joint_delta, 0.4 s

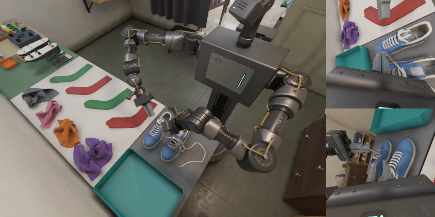R joints 91 71 -106 122 -22 12 -59, 481 -228 189, 29 80 -53, 50 -59 -63, 14. L joints 82 7 -76 101 -67 -22 53, 513 -119 186, 25 -58 -77, -78 35 -52, 1. Torso joints 720. Base. Camera 767 147 920, -41 -39 -83, -65 76 -4

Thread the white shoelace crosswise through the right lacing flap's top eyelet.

R497500499499503500497500 L497457499369448631661499 T502 B500500500
